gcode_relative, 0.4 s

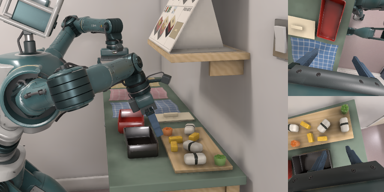R 404 -251 911, 37 -1 -93, -4 -100 -1, 61. L 331 220 980, 0 0 -100, -100 9 0, 110. Base. Camera 193 -1305 1281, 16 96 -24, 99 -17 -2

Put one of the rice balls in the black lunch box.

T1 G91 G1 X39.6 Y-33.5 Z-15.8 A-0.4 B-1.2 C-0.8 S61.0
